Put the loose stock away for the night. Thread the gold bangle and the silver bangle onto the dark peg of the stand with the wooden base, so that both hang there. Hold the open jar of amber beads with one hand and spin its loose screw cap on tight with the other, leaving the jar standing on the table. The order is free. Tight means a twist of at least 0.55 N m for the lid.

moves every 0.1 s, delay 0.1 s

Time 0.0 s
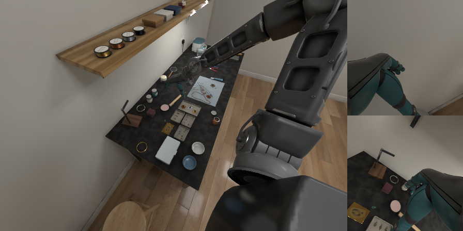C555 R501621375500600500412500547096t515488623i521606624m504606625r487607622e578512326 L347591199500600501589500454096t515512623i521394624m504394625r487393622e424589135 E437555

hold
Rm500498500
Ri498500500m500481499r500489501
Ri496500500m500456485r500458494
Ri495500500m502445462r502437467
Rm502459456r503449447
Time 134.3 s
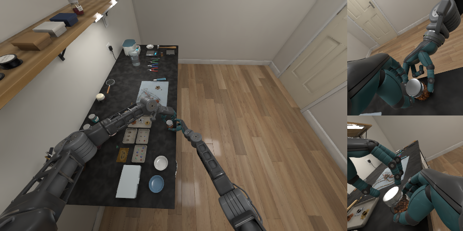C556 R495685351411542519520499598050t516514624i524579626m506578625r490541562e559634239 L491671355500600500407499462037t516478623i521426625m504424625r488423622e408609284 E513557

Rt499496500i499504500m500504500r500499503 L501500498500481499500
R501499500t500499500i499499500 L501501498500480500500
Rm500498500 L502500498500480500500e496500498
L502500498500481500500
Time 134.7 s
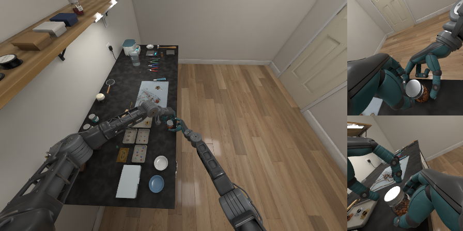C556 R496685352411542519520499598062t515509624i523585625m506586625r490540566e560634239 L491671354500600500422500438044t515483624i521424625m504424625r488423622e405610282 E513557

Rm500499500 L501499498501481500500
L501500497500480500500
L502501497500480499500
L502500498500480499500
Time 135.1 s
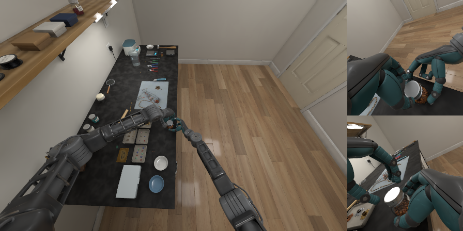C556 R496685352411542519520499598060t515509624i523584625m506584625r490540566e560634239 L492671352500600500442500418044t515483624i521424625m504424625r488423622e406612281 E513557

L502500498500481500500
L502500498500481500500
L502500498501484500500
L501500498501488500500
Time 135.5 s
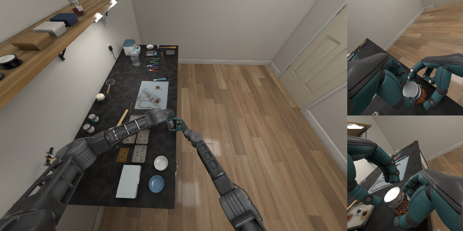C556 R496685352411542519520499598060t515509624i523584625m506584625r490540566e560634239 L493672352501600500467500406044t515483624i521424625m504424625r488423622e409616279 E513557

L500500499500493500500
hold
hold
hold
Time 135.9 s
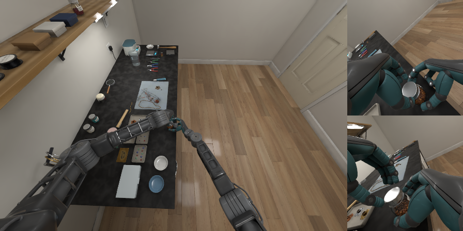C556 R496685352411542519520499598060t515509624i523584625m506584625r490540566e560634239 L493672351501600500475500403044t515483624i521424625m504424625r488423622e410617279 E513557

hold
hold
hold
hold
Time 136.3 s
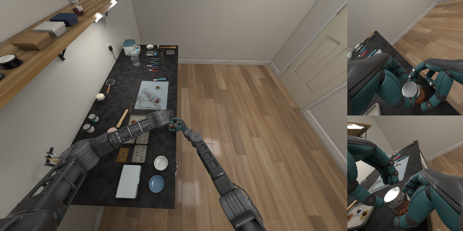C556 R496685352411542519520499598060t515509624i523584625m506584625r490540566e560634239 L493672351501600500475500403044t515483624i521424625m504424625r488423622e410617279 E513557

hold
hold
hold
hold
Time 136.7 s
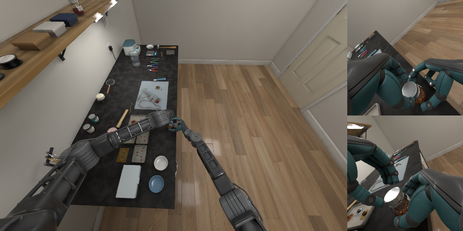C556 R496685352411542519520499598060t515509624i523584625m506584625r490540566e560634239 L493672351501600500475500403044t515483624i521424625m504424625r488423622e410617279 E513557

hold
hold
hold
hold
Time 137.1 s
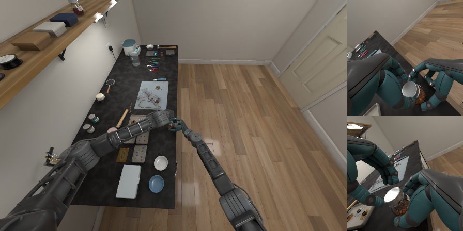C556 R496685352411542519520499598060t515509624i523584625m506584625r490540566e560634239 L493672351501600500475500403044t515483624i521424625m504424625r488423622e410617279 E513557

hold
hold
hold
hold
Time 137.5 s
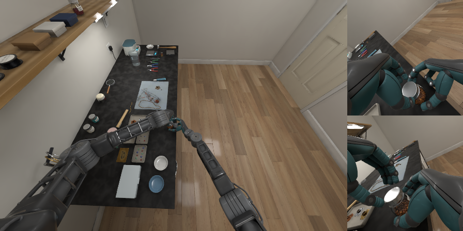C556 R496685352411542519520499598060t515509624i523584625m506584625r490540566e560634239 L493672351501600500475500403044t515483624i521424625m504424625r488423622e410617279 E513557

hold
hold
hold
hold
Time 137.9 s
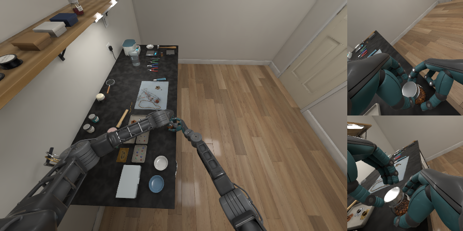C556 R496685352411542519520499598060t515509624i523584625m506584625r490540566e560634239 L493672351501600500475500403044t515483624i521424625m504424625r488423622e410617279 E513557

hold
hold
R499500500t500506500i500495500m500495500
R497500500
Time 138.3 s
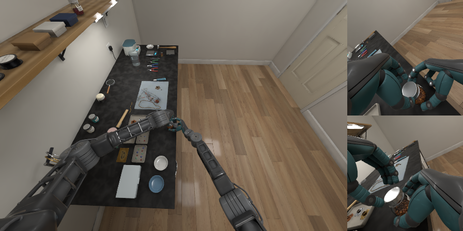C556 R496685352411542519520499598058t515510624i523583625m506583625r490540566e560634239 L493672351501600500475500403044t515483624i521424625m504424625r488423622e410617279 E513557

R497500499i500495500m500495500
R497500499t500504500i500495500m500495500
Rt500504500i500495500m500495500
Ri500495500m500495500
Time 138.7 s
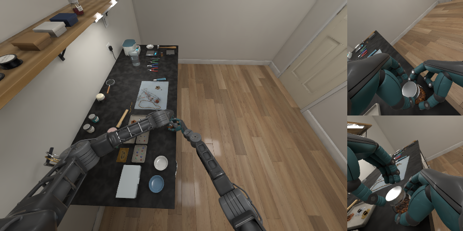C556 R494685351411542519520499598047t515515624i523577625m506577625r490540566e559634239 L493672351501600500475500403044t515483624i521424625m504424625r488423622e410617279 E513557

Rt500505500i500497500m500498500
Rt501520497i499491499m500492498r500500497
Rt503534490i499485496m500486495
Rt503538488i498482496m500483494r500500497
Rt504538487i498479495m499480494r500500497
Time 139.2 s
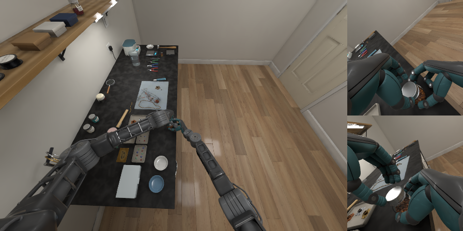C556 R494685351411542519520499598042t515519624i524575625m506576625r490540563e559634239 L493672351501600500475500403044t515483624i521424625m504424625r488423622e410617279 E513557

Rr500500497
R500501500r500500497
R500502500r500500497
R500503500
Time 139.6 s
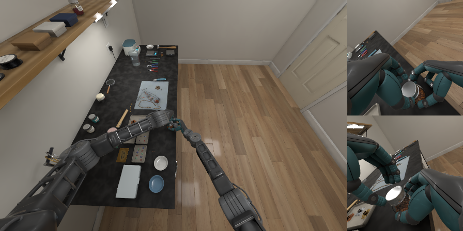C556 R494685352411542519520499598042t516519624i524575625m505575625r490540560e559634239 L493672351501600500475500403044t515483624i521424625m504424625r488423622e410617279 E513557

R500504499t502538487r500501497
R500504499
hold
Rr500501499
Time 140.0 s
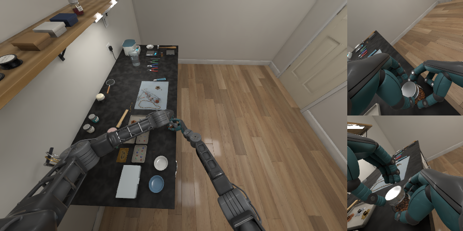C556 R494685352411542519520499598042t517518624i524575625m506575625r490542556e558634239 L493672351501600500475500403044t515483624i521424625m504424625r488423622e410617279 E513557

hold
L500501500t500494500i500505500m500505500r500506500
Rt501538487m500482494r500501499 L499504501t500488500i500511500m500511500r500512500
L498507502i500511500m500511500r500512500
L498506502t500497500i500501500m501500500r500505500
Lt501486496i500507498m501503499r500503500
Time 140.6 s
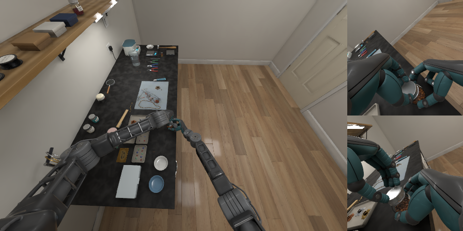C556 R494685352411542519520499598042t516518624i524575625m506575625r490543555e558634239 L493673352501600500475501403023t515473624i521434625m504434625r488434622e410617279 E513557

Lt503473490i499514495m500507497r500503500
Lt504465485i499520493m500511497
hold
Rt498536487i498477494m500480493 Lt503475489i500506498m500503499
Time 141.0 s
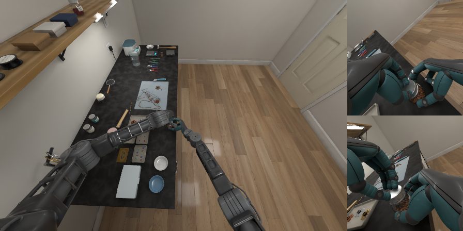C556 R495685352411542520521499598041t519521624i524577626m506576626r490543555e558633240 L492673351501600500475500403001t516461621i520449620m504441622r488437622e410617279 E513557

Rt495534488i498475493 Lt502486494i500499501m500498501
Lt501492497i500496502m500496502
Lt499513505i501488505m500494504r500498500
Lt499515505m500494504
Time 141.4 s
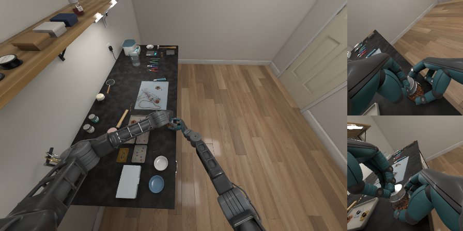C556 R495685352411542519521500598041t519521624i524577626m506576626r490543555e558633240 L492673352501600500475500403002t516461621i520446622m504441622r488437622e410617279 E513557

Lt499513504m500494503
Ri497479495 Lt499508501
Li500497501m499495502
R500501499500500500500 L500501499t500503500
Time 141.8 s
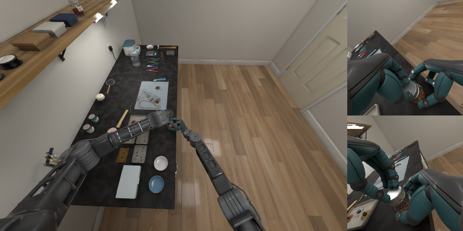C556 R495685352411542519521499598042t515519624i525575625m507576625r490543555e558634239 L492673352501600500475500403022t515475625i521438625m504437625r488436622e410617279 E513557

Lt500498500i500497501
Lt500495499
Lt500494499i500498500m500497501
hold
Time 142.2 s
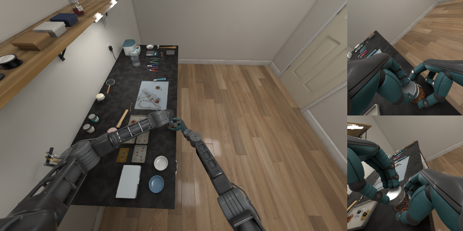C556 R495685352411542519521499598042t515519624i524575625m507575625r490543555e558633239 L493673352501600500475500403023t515473625i521436626m504435626r488435622e411617279 E513557

Lt500506500i500490500m500489500r500492500
Lt500511500i500485500m501484500r500490500
R500502498 Li500487499m501484499r500490500
Re502499501 Li500497499m500493499
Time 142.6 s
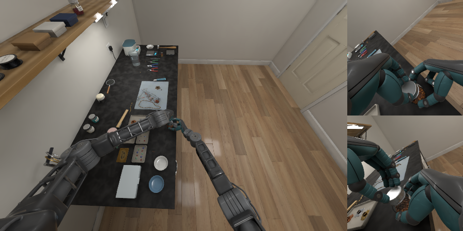C556 R495685352411542519521499598042t515519624i524575625m507575625r490543555e558634239 L493673352501600500475500403040t515479625i521424626m504423626r488427622e411617279 E513557

R500503499 Li500502500m500502500
L500500499m500505501
Rt501537487 Lm500505500
L499501499i500501500
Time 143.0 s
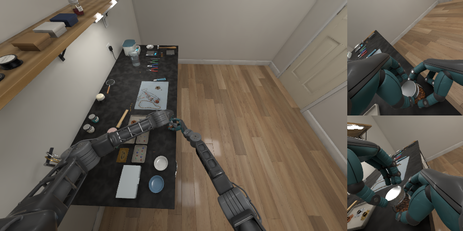C556 R495685352411541519521499598042t515519624i524575625m507575625r490543555e558633240 L493673352501600500475500403044t515482625i521424625m504423626r488424622e411617279 E513557

L499502499
L498503499
hold
hold
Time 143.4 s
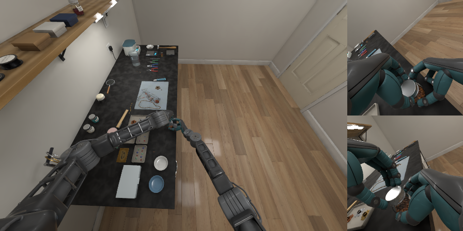C556 R495685352411541519521499598042t515519624i524575625m507575625r490543555e558633240 L492674352501600500475500403043t515482625i521424625m504425625r488424622e410617279 E513557

L500501499
hold
Rt502537487
Li500501500
hold
hold
L500501499
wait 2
L500500500t500491500m500508500r500509500
L500500501t501495499i500503500m500501500r500506500
Lt501493499i500504500m500501500
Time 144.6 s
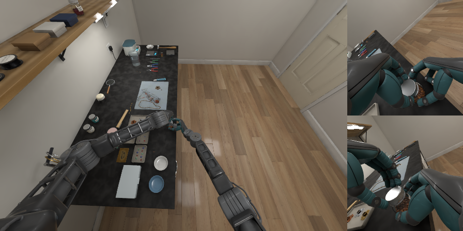C556 R495685352411541519521499598042t515519624i524575625m507575625r490543555e558633240 L492674352501600500475500403036t515477625i521425625m504428626r488430622e410618279 E513557

Lt501494498i500507499m500502499r500502499
Rt503538487m499481494 Lt500493499i500506499r500503499
hold
Lt500496500
Lt501496499
